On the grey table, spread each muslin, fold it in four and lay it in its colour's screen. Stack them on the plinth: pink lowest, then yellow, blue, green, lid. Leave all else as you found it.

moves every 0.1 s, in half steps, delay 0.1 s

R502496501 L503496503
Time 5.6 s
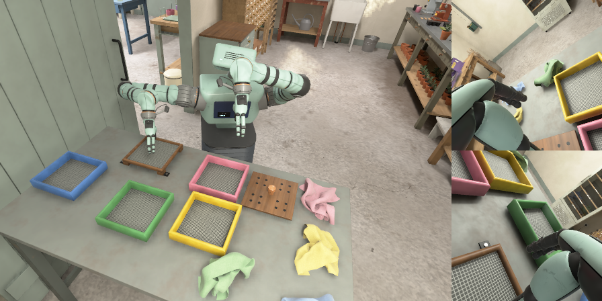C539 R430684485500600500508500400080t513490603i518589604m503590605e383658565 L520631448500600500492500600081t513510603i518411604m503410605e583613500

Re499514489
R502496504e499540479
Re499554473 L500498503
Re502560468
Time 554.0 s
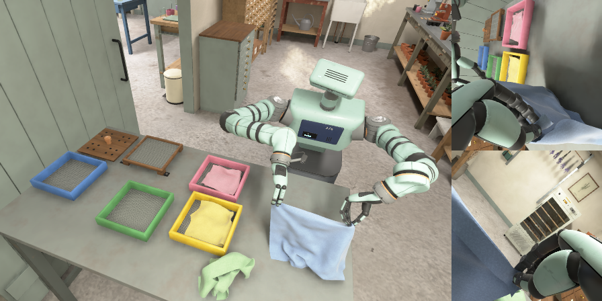C539 R549659386489594468479467408000t514536603i518547605m503545604e515644478 L602659368486589457581486443000t514466603i518454605m503454604e675643417

R504522529506498499500e487504513 L504522529508498499500
R504522529504498498500 L506522531510498498500
R504522529504498498500 L507522529510498498500
R504522529506498499500 L506524528508498499500
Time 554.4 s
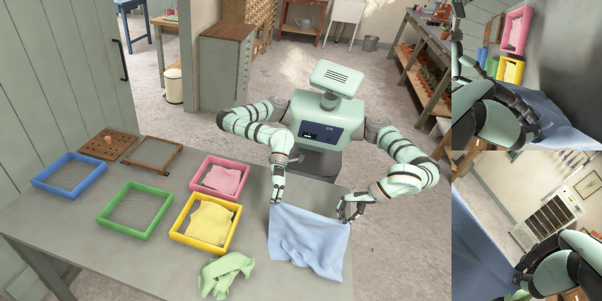C539 R550665392490595471480470407000t514536603i518547605m503545604e511645482 L603665374487592463582488444000t514466603i518454605m503454604e680647416

R504522529 L504524529508498499500
R506522531506500499500 L504522529510498498500
R504522529506500499500 L506522528510498498500
R504524529504498498500 L506524528508498499500
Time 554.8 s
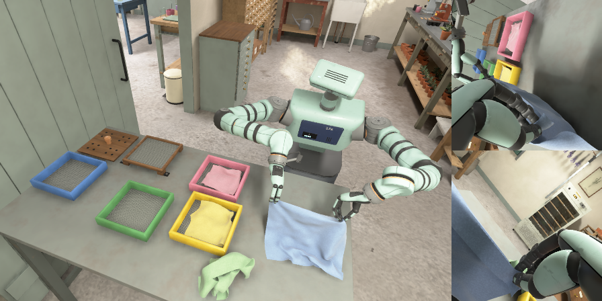C539 R551671399491596475481473406000t514536603i518547605m503545604e508647486 L604671381490595469583491445000t514466603i518454605m503454604e685651416

R504522529504498498500 L506522528508498499500
R502516523 L504516524507498498500
R503510515503500500500 L503510515504498498500
R502504510 L501504508
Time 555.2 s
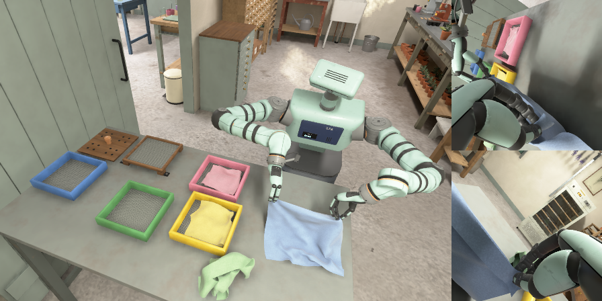C539 R552676404492597476481475405000t514536603i518547605m503545604e506648488 L605676386491596473584493446000t514466603i518454605m503454604e688653416

L502500504
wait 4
L500496503
hold
hold
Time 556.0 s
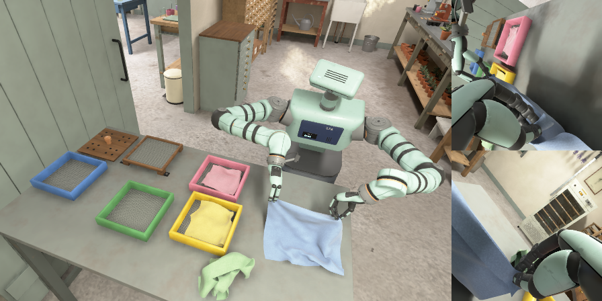C539 R552676404492597477481476405000t514536603i518547605m503545604e506648488 L605676386491596474584493446000t514466603i518454605m503454604e688653416

R501502508 L501504508503500500500
R505510517503498500500 L503510515
R507518523504498498500 L505518522504498498500
R509522528504500498500 L507522526506496499500
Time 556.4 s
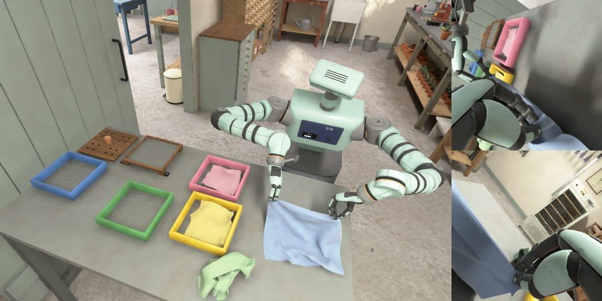C539 R552679407493597478482477404000t514536603i518547605m503545604e505649490 L605679389492597476584493446000t514466603i518454605m503454604e689654416

R507524529506500499500 L507524529507496501500
R507526529506500499500 L509524528507496498500
R507526529504500498500 L509524528507498498500
R509524530504498498500 L507524529507498498500
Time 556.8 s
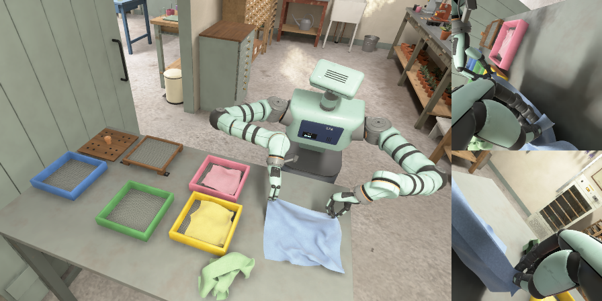C539 R554684412493598481482480404000t514536603i518547605m503545604e504650491 L607684394493598479585495448000t514466603i518454605m503454604e693657416

R509524530507498498500 L507524529506496499500
R507524529 L507526529507496501500e513510503
R507526529506500499500 L509524528508498499500e510510503
R510526529506500499500 L509524528507498498500
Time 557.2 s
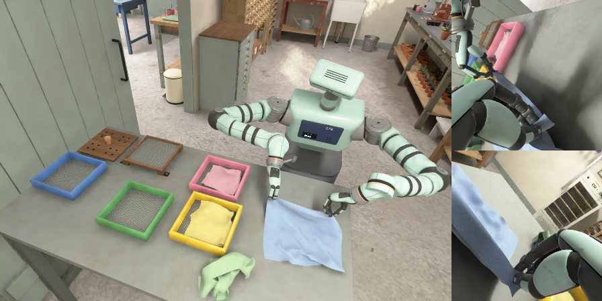C539 R555690418495599485482484403000t514536603i518547605m503545604e502652494 L608691400494599484587497450000t514466603i518454605m503454604e697659417

R509522528504498498500 L506522528506498499500
R505520525505498497500 L505520525506496499500
R505518525507500498500 L505518525504496498500
R505516525507500498500 L505518525504498498500
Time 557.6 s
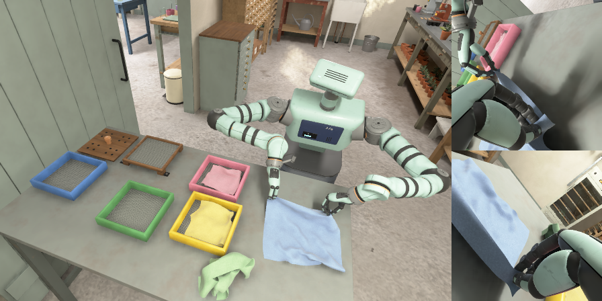C539 R557697425496599489483489402000t514536603i518547605m503545604e501654496 L610697406496599489588498453000t514466603i518454605m503454604e700662418

R505516525507498498500 L505518525506498499500
R505516525507498498500 L505516525506496499500
R505516525507500498500 L505516525504498498500
R504516524507500498500 L505516525504498498500
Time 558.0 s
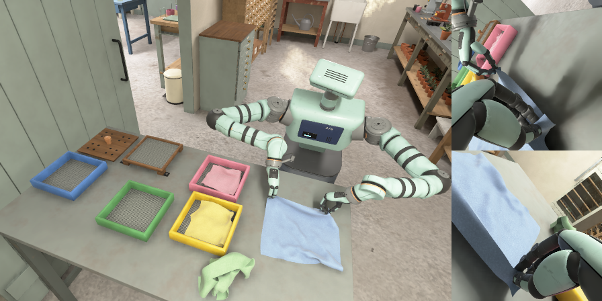C539 R558700429498600493484493402000t514536603i518547605m503545604e500655497 L611700411497600492589499454000t514466603i518454605m503454604e702664419

R503512518506498499500 L505512519
R504508514 L504508514503498500500
hold
R502498504501500498500 L500498503
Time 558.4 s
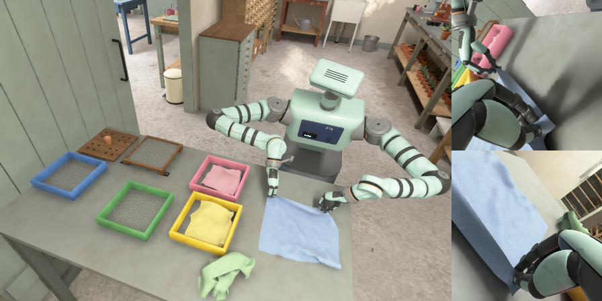C539 R559703433499600496484496401000t514536603i518547605m503545604e500656498 L612704415498600494590499456000t514466603i518454605m503454604e703666419

hold
hold
hold
R499500502 L500500503
R499504502 L497504503
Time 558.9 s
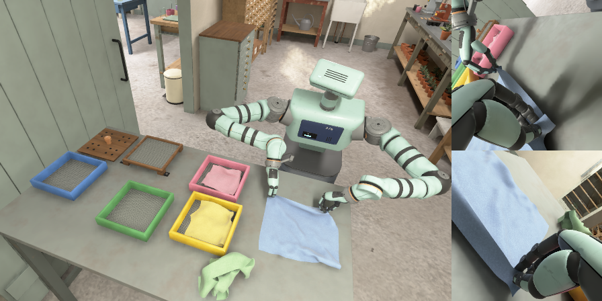C539 R559703433499600497484497401000t514536603i518547605m503545604e500656499 L611704415498600494590499455000t514466603i518454605m503454604e703666419

R497506503502500501500 L493508505501500498500
R499508504503500500500 L493508505
R499510504503502500500 L493508505503500500500
R497510503503502500500 L493510505503500500500
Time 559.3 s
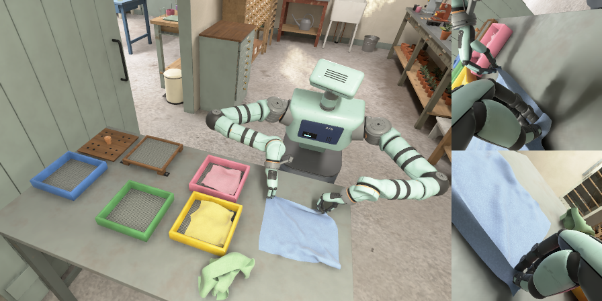C539 R558706433499600499484499401000t514536603i518547605m503545604e500657499 L610706415498600495590499455000t514466603i518454605m503454604e701667419

R497506503 L495508503
R499502504 L497504503
hold
L500498503
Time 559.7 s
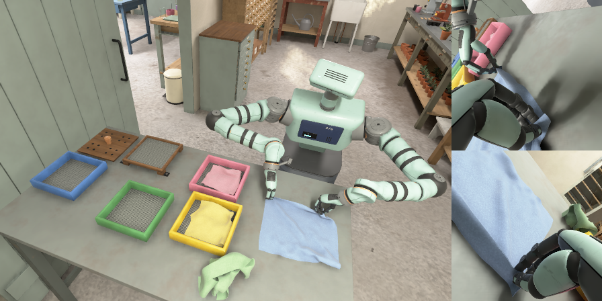C539 R558708434499600500483499401000t514536603i518547605m503545604e500657499 L609708416499600496590499455000t514466603i518454605m503454604e700668419

hold
R502498501
hold
Rt500502499i499498499m500503500 Lt500497499i499501499m500498500
Rt499489501i499508500m500512501 Lt499509501i500491501m500490501
Rt499481502i500514501m500513501 Lt499517502i500485501m500484501
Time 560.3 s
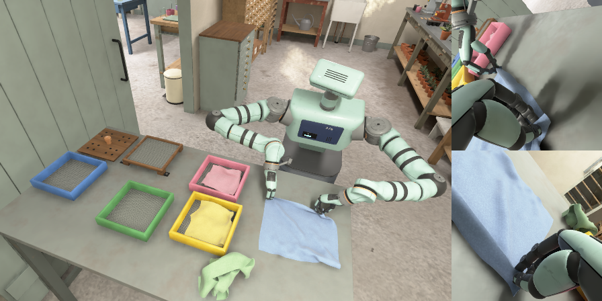C539 R558708434499600499483499401000t513535603i518548605m503548604e500658499 L609708416499600496590499455002t513466603i518453604m503452604e700668419

Rt499480502i500515501m500514501 Lt499518502i500484501
Rm500509501 Li500490500m500491500
Rt500494500i500504500
hold
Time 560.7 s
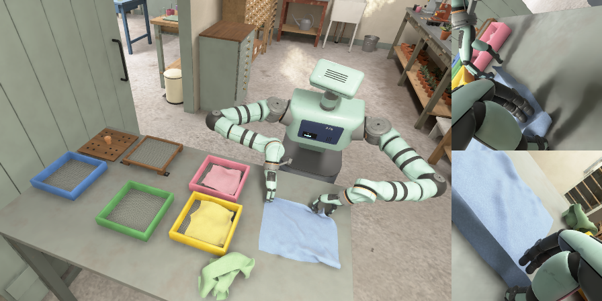C539 R558708434499600499483499401032t512517605i518563606m503561605e500658499 L609708416499600496590499455033t512483605i518438605m503438605e700668419

hold
hold
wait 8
R500490503 L502490501
R500482503 L503482503501498498500
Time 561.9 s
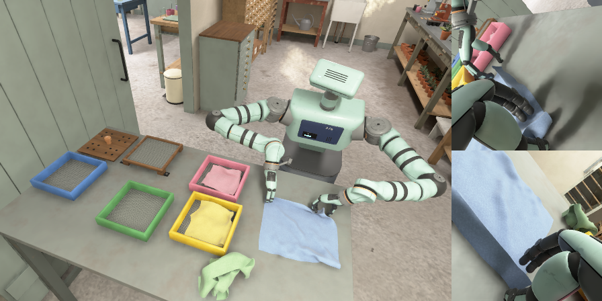C539 R558708434499600499483499401033t513516604i518562606m503562606e500658499 L609708416499600496590499455034t512484605i518437605m503437605e700668419

R502476501 L503476503
R500472503501500498500 L503472503500498500500
R500468503 L504468501502496501500
R502468504 L504468501
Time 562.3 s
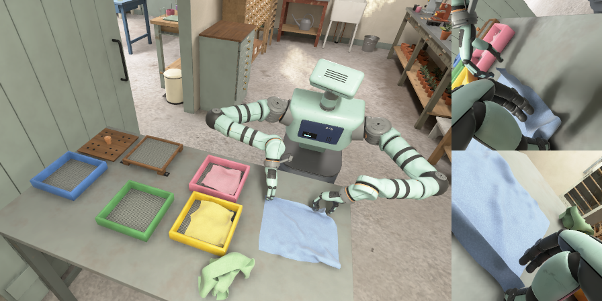C539 R558703434500600500484500401033t513516604i518562606m503562606e499655500 L609704416499600496590499457034t512484605i518437605m503437605e701666419

R502470504500498500500 L504468501500496500500
R499470502 L504470498500492500500
R495474496502494501500 L506474492500482500500
R495478491502488501500 L511478486502472501500
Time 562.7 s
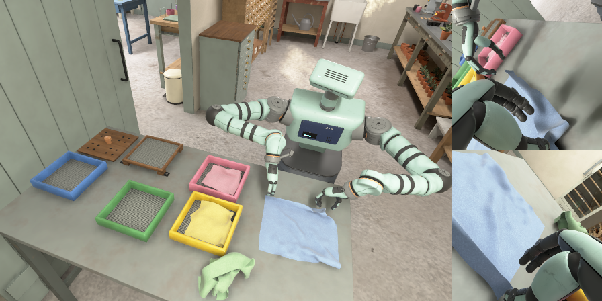C539 R557697434500600500485500401033t513516604i518562606m503562606e499651501 L610697415499600497593500462034t512484605i518437605m503437605e703661419

R493478489500486500500 L514478483502466501500
R492478488498484499500 L514478483501464498500
R492480491500484500500 L513480484501464498500
R490480490500486500500 L511480483500464500500
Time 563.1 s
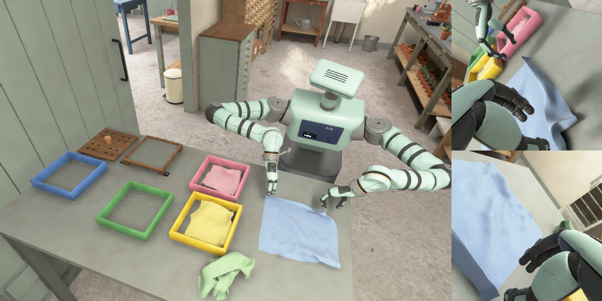C539 R556693432500600500495500400033t513516604i518562606m503562606e499650502 L613693411500600498599500484034t512484605i518437605m503437605e706657420

R492478488500486500500 L512480482500464500500
R493478489500486500500 L514478483502466501500
R492478491498486499500 L514478483502466501500
R490478490498486499500 L512480482500464500500
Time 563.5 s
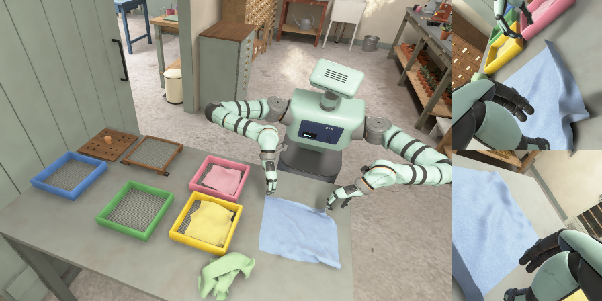C539 R554689429500600501506501400033t513516604i518562606m503562606e498649504 L615689407500600499599500511034t512484605i518437605m503437605e710653422

R492480488498486499500 L511480483500464500500
R493480489500486500500 L513478484500464500500
R492480491500486500500 L513478484500466500500
R492480491499486502500e503494497 L511480483500466500500
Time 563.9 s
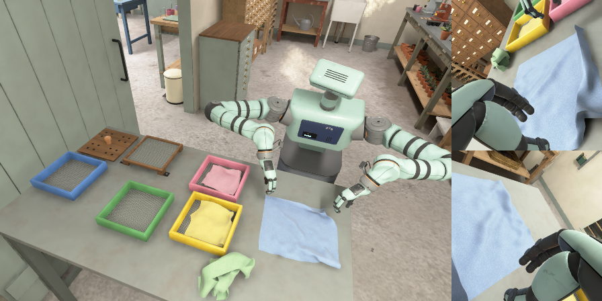C539 R552684426501600501518500402033t513516604i518562606m503562606e498649504 L618684403500600500591500541034t512484605i518437605m503437605e712647424

R493484492499490502500 L510484488500472500500
R497486495500492500500 L508488493500482500500
L505494497500492500500
L501496498500498500500
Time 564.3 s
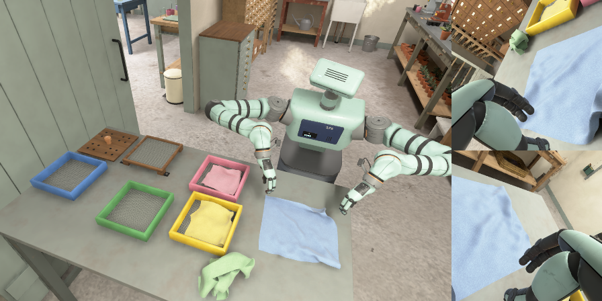C539 R550682424500600501526501403033t513516604i518562606m503562606e498648504 L620682400500600500582500557034t512484605i518437605m503437605e712645424

hold
L500496503
hold
hold
R505506504500508500500t500501500i500499500 L491506511500498500500t500502499i500498500m500498500
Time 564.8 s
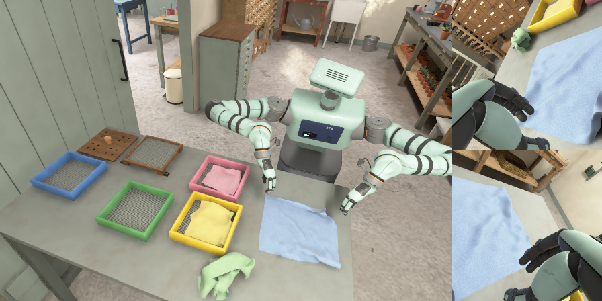C539 R550682424500600501526500403033t513516604i518562606m503562606e498648504 L620682400500600500582500557034t512484605i518437605m503437605e712645424

R509516508500516500500 L482516519500496500500t500507499i500493500m500493500
R514526511499524502500 L473524527500496500500t500510500i500490500m500490500
R516532513497530500500 L466530532499494502500
R518532512498532499500 L464534535499494502500
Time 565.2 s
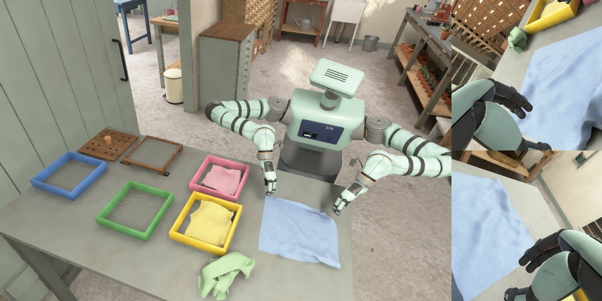C539 R553688426500600500508500400032t513517604i518562606m503562606e499649503 L614688405500600500580500560051t512492605i518429605m503429605e707647422

R518534512500532500500 L463534537499494502500
R518534512499532502500 L464534535499494502500
R518534512497532500500 L465534533499494502500
R517532511498526499500 L469534529500494500500
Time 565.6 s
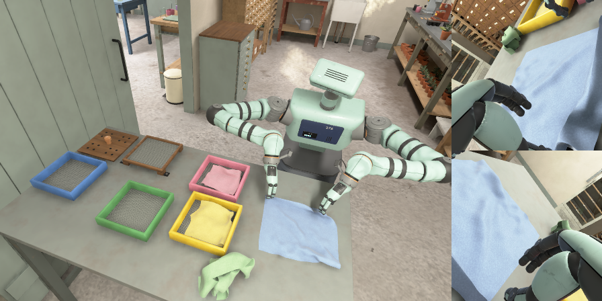C539 R556696428500600499484499401032t513517604i518561606m503562606e501651498 L606696412499600499577501564055t512494605i518427605m503427605e699651418

R512532507500518500500 L477534522500496500500
R507532503500510500500 L486532514e479518494
R506532502 L494532508
R503526503 L497526503
